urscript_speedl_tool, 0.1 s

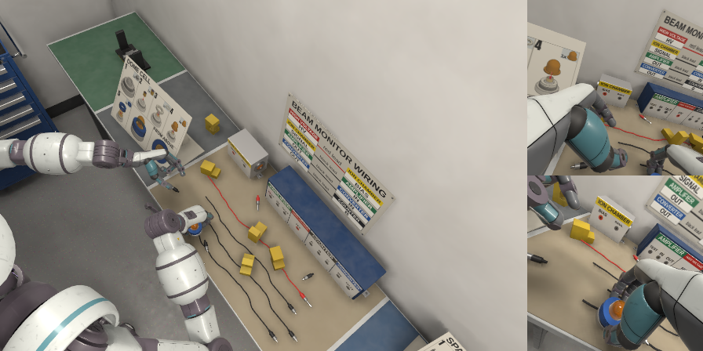R -151 1375 559, -1 100 0, 80 1 60, 47, tips 20 23 153, 34 90 154, 8 90 153. L -228 1264 701, 63 63 -46, -59 0 -81, 29, tips 21 -24 153, 22 -92 155, 9 -54 92. Camera 2293, 7 86 50, 100 -8 0

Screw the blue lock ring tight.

speedl(in_tool([-0.002, -0.001, -0.020, 0.00, 0.00, 0.00]), a=5) # right
rq_move(185) # right
set_thumb([-0.019, -0.130, 0.030]) # right
set_index([0.010, 0.060, 0.010]) # right
set_middle([0.000, 0.050, 0.010]) # right
speedl(in_tool([0.001, 0.000, 0.001, 0.00, 0.00, 0.00]), a=5) # left
rq_move(191) # left
set_thumb([0.000, 0.000, 0.000]) # left
set_index([0.000, 0.000, 0.000]) # left
set_middle([0.000, 0.000, 0.000]) # left
